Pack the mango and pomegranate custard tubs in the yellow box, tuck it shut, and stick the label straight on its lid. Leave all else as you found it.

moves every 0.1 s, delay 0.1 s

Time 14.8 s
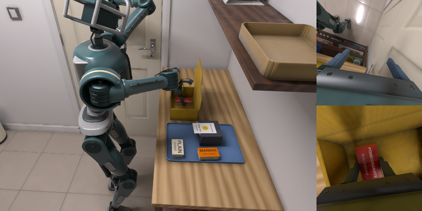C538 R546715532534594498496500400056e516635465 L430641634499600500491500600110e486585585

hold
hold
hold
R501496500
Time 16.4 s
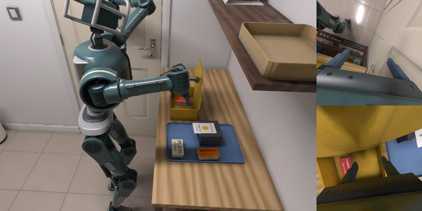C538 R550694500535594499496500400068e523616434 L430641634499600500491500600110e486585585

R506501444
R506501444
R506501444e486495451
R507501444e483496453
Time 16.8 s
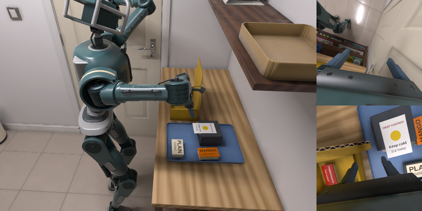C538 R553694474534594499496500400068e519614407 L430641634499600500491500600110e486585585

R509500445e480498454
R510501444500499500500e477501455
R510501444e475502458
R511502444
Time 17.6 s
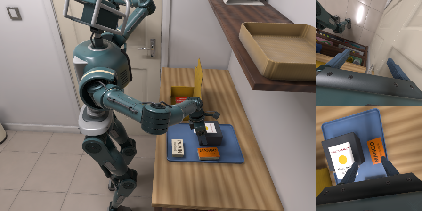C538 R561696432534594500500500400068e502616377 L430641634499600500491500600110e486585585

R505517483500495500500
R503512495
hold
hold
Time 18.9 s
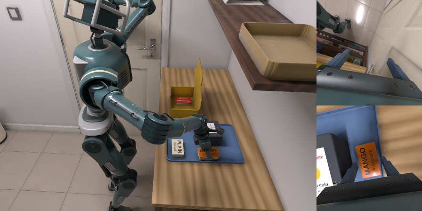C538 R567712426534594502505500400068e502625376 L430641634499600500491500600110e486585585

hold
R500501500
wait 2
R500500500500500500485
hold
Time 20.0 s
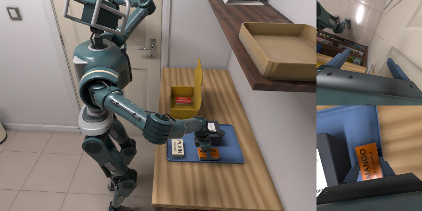C538 R568715426534594502505500400056e504627378 L430641634499600500491500600110e486585585

R500492500 L501495493499498502500
R499481500 L502489484497495505500
R497469500 L502482474495492509500
R492460503 L502476467494490512500
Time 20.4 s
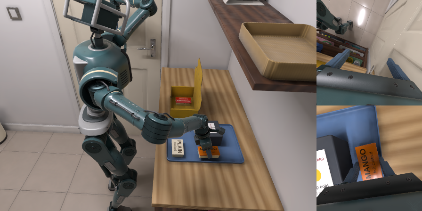C538 R568709426534594502505500400056e503625377 L431638629494600497486502599110e489586583

R483457507e487482490 L503474463493489512500
R477463517e492481496 L503473462492488512500
R475474530e503486506 L503472462492488513500
R476486541500501500500e513492514 L504472461492488513500
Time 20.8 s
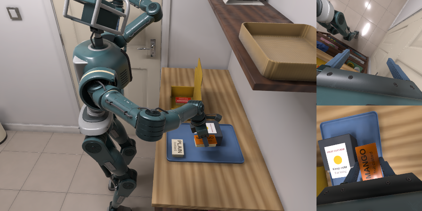C538 R560694430534594502505500400056e498618373 L432627614478597485469507595110e497591575

R478493547e520493521 L505472461492488513500
R478497549e524493528 L505472460492488513500
R479497549 L504472461492488513500
R481497550501501501500 L504471461492488513500
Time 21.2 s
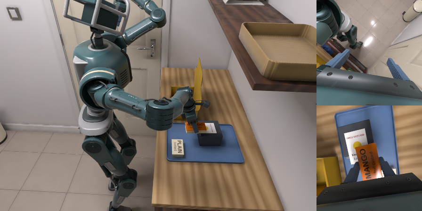C538 R551691450535594501504500400056e505615381 L434615598465589471452509587110e503597569

R484498550 L504471461492488513500
R487499551500501500500 L505471461492488513500e507508489
R490499552500502500500 L505471461492488513500e506507489
R494499552 L506470461492488513500e505507490
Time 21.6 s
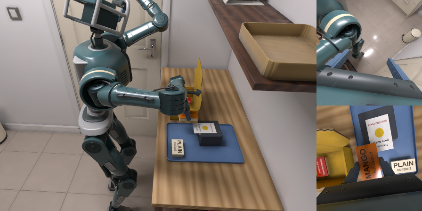C538 R544690471534594500502499400056e516613398 L436603581456578455436508577110e506601565

R498500552501502500500 L506470461492488513500e504507492
R501501552501502500500 L506470461492488513500e504506492
R503501552500502500500 L506470461492488513500e504506493
R503501550500502500500 L506471462493488513500e503504493
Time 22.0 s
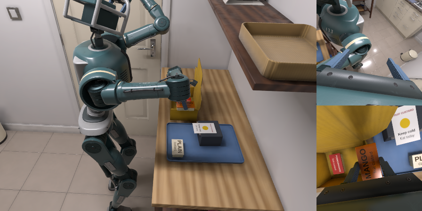C538 R544690495534594499499500400056e523615424 L439590563451562438422501562110e508605560

R503501546 L506472463493489512500e503507497
R503501537501501500500 L505477469494491510500e502509504
R503500525500501499500 L504484479495493507500e501509509
R501500513500501499500 L502490489497496504500e500506508
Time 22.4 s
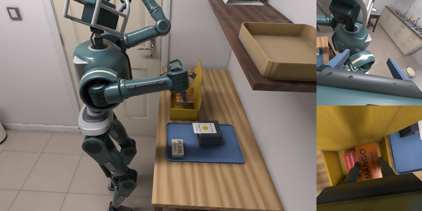C538 R545691511534594499497500400056e523617440 L442580550452549427415494552110e509607560

L500496495498498502500e500503504
R500500500
hold
R500500500
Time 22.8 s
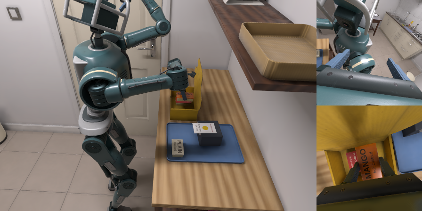C538 R545691512534594499496500400056e523618441 L442579549453547426414493550110e509608561

L500500501
R500500500
R501506500
R501515500
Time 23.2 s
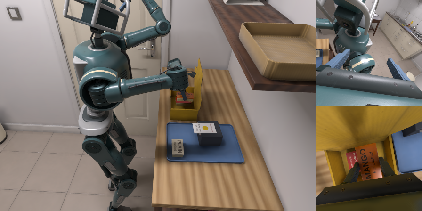C538 R545691512534594499496500400056e523618441 L442579549453547426414493550110e509608561

R500528500
R500537500
R499542500
R499539500
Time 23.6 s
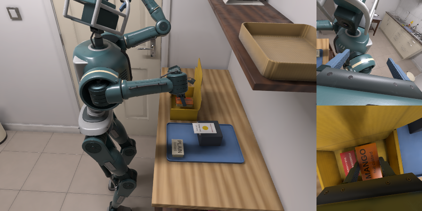C538 R545706512534594498496500400056e523626444 L442579549453547426414493550110e509608561

R499530500
R499519500
R500508500
hold
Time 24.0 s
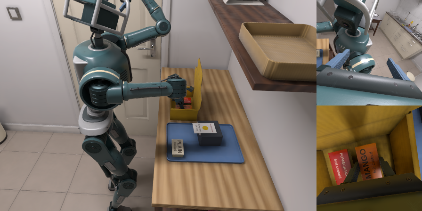C538 R545715512535594498496500400056e523632445 L442579549453547426414493550110e509608561

hold
R500501500500500500510 L505503501502500500460e501506503
L511506502503499499460e501511508
L521512505506498498460e500519517
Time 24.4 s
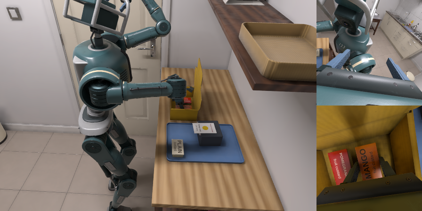C538 R545715512535594498496500400062e523632445 L443580549453549426414492550103e509609562

R500499500 L528516506508498497463e498526525
R500497500 L527516507508498497500e492531539
R500494500 L523513505507498497500e480534558
R500493500 L519511505506498498500e464531573
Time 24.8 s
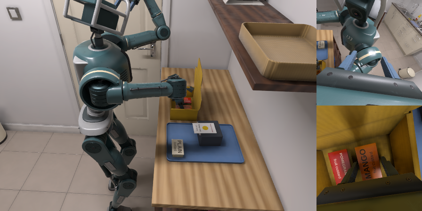C538 R545714512535594499496500400066e523631445 L454586552458559431412491546062e506623579

R500493500 L519511505505499498500e447523579
R500492500 L517510504505499498500e439510572
R500490500e501497499 L514508503504499498500e440499555
R500488500e500491499 L512506502503499498500e446491540
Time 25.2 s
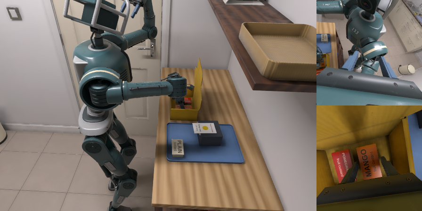C538 R545711512535594499496500400066e523630444 L461590553459564435411489545061e489629602

R500488500 L512506502503499498500e449486531
R501488500 L511506502503499498500e451479524
R500489500 L511507502503498498500e454479518
R501488500 L512506502503498498500e460478512
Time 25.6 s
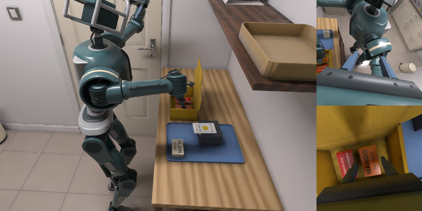C538 R545706512535594499496500400066e523626444 L466593554461568438411489543061e467623616

R500488500 L512507503e464480508
R500488499500501501500 L513507503502499499500e471480504
R500489499500502501500 L513508504503499499500e477483502
R501489499501502501500 L513507503503499499500e482483500
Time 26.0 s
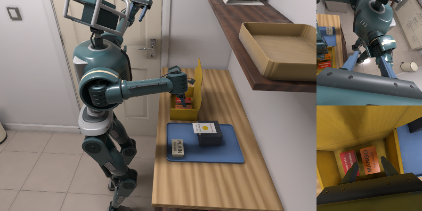C538 R545701512534594498495500400066e523624443 L471596556464571440410489541061e452615619

R500489499501502501500 L513508503503499499500e486485499
R500489498501502501500 L513508503504499498500e491487498
R500489498501502500500 L513507503504499498500e495487497
R501489498501502500500 L513507502504499499500e497489497
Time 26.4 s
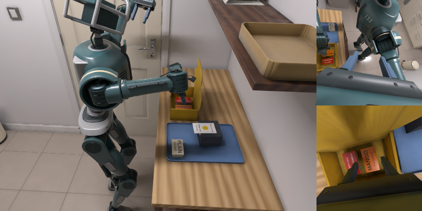C538 R545696511533594499492501400066e523621441 L477599557466576444409489539061e446607619

R501491496502506502500 L521512504506498498500e501488496
R500494492504512505500 L533519508510497496500e508488495
R500492487506516506500 L542524510512497496500e514488494
R501487481506517506500 L545526510511497496500e517490493
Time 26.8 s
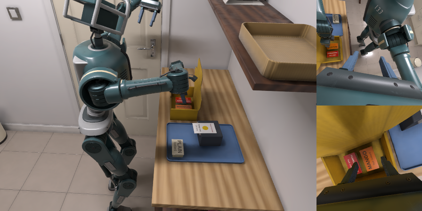C538 R545693508528596499477506403066e524619436 L489606560471583453407488535061e449602617

R501477475506518506500 L545527510510496496500
R502468469506517506500 L543527509508496496500
R502462466507517506500 L542528508506495496500
R502462466507517506500 L541530508504495496500
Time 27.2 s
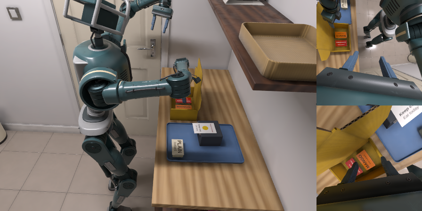C538 R545682498521598502456511411066e523616426 L505616564477589461405488530061e454600614

R503466470506517506500 L540531508501495497500
R504471474506517506500 L539531507499496498500e516502495
R506477479506518507500 L539532506497495498500
R507482483506518507500 L537533505495495498500
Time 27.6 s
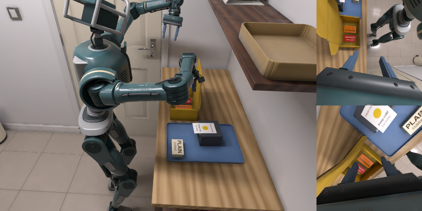C538 R547669486513599508434515426066e520611410 L521629567482590461403491524061e462601613

R508486487506517506500 L536534505492495499500
R508490490506517506500 L535534505490495499500
R509493492506517506500 L534535504488495499500
R510496495506518506500e497500493 L533535503486495499500
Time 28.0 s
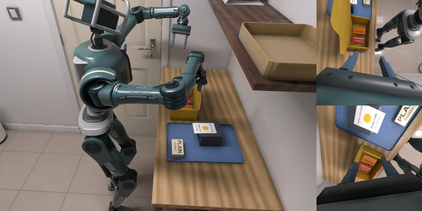C538 R550663480506599515415513449066e517612403 L538645570486583447402495517061e471608611

R511499497507518506500 L532536503485495500500
R511500499507518506500 L532535504484494500500
R511501500507517506500 L532535503484494499500
R511501500506517506500 L532535503484495499500
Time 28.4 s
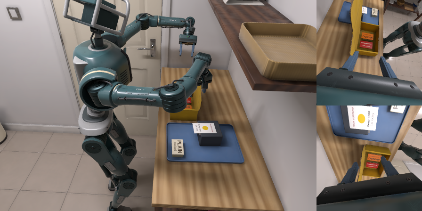C538 R554662480503597523405510471066e517612401 L550658571490571430401498511061e478615609

R512501499506517506500 L530533504485495500500
R512502499506517506500 L527530504486496500500
R510502500506515505500 L521523503489497500500
R507501500505511504500 L514515502493497500500
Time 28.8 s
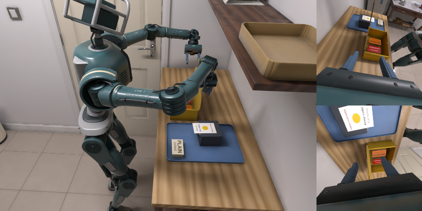C538 R559663480501595532400502498066e517615400 L562673572495553415400499506061e494632597

R504499500503507502500 L507507501
L502503501499499500500
hold
hold
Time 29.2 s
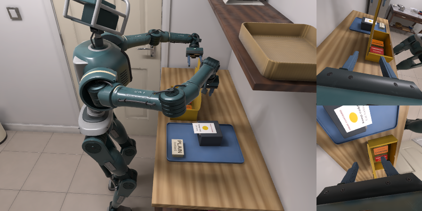C538 R560663480501594534400500504066e517616399 L564675572496550413400500504061e496635593

R500501500500500500460 L500500500500500499460
R500506501500500500460 L500503495499500499460
R500512502500500500460 L501507489498500500460
R500519504500500500460 L501512480498500501460
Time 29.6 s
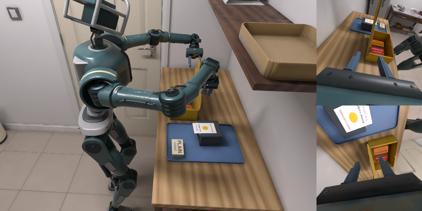C538 R560664480501594534400500504050e517616399 L564675571497549413400501504046e496635594

R501523506500500500460 L500514476498500500460
R500521507500499500463 L499512478
R500515506 L499509484
R500508503 L500505491
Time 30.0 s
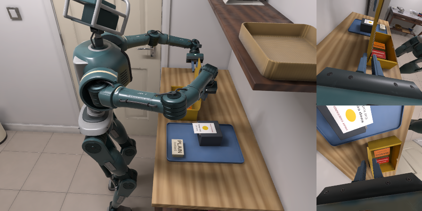C538 R561673483501594534400500503014e518620401 L564680562497547412400501504010e494637596

R500503500500501500500 L499502497500499500500
R499501500500504500500 L499502499500496500500
R497501500500508500500e498494497 L497501499500492500500e482492519
R495501501500513500500 L495502499500487500500
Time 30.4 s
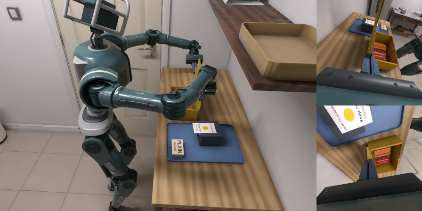C538 R560674483503594534400500507002e518621401 L564681560500547412400500500002e492637598

R494501501500518500500 L492502499500483500500
R493501502500520500500 L490502498500481500500
R493500503500520500500 L490502498500480500500
R493500503500520500500 L491502497500480500500
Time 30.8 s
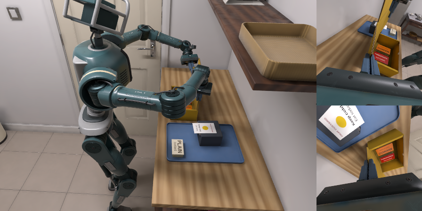C538 R558674483512594532405501532002e517618399 L560681560522547414403502476002e478633610

R493500504500520500500 L491502497500481500500
R492500504500520500500 L491502497500481500500
R493500505500520500500 L491503496500481500500
R493501506501520499500 L492503496500480499500
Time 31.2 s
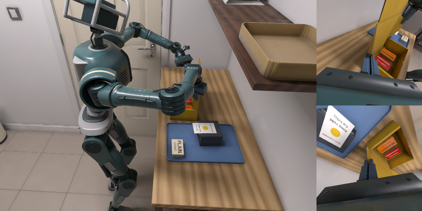C538 R554674485523593527420502560002e517614400 L556681558549545426416503446002e460631618

R493501506501520498500e502489511 L492504496499480499500
R493501506501520498500 L492505495499481499500
R493501507501519498500 L493505495499481498500
R493501507501519498500 L493505494499481498500
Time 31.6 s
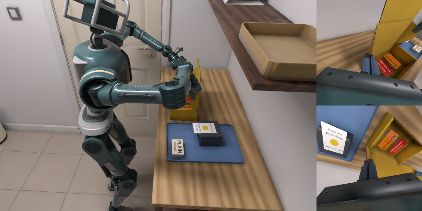C538 R551675487534592520441505580002e517610404 L553681556570542442434505425002e452630621

R493502507502519498500 L494505494498481498500e504487499
R494502507502520497500 L494506494498481497500e508497498
R493502508502520497500 L494507494498481497500e508508499
R493503508503519496500e504499512 L495507494498481496500e511515497
